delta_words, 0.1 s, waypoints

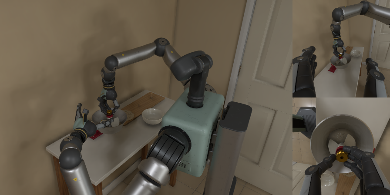R -177 794 1236, 1 100 -1, -92 1 39, 29, tips 0 -22 145, 23 13 145, 0 25 148, -23 12 144. L -202 632 943, 18 7 98, 96 21 -19, 126, tips 0 76 145, 23 -74 147, 0 -74 147, -23 -74 147. Base. Camera 1010, 2 49 87, 100 -4 0

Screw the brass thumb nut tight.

R right 0 ccw 11 open 3t500498500i500504500m500502499r500504500 L away 1 tipaway 0 B500500500
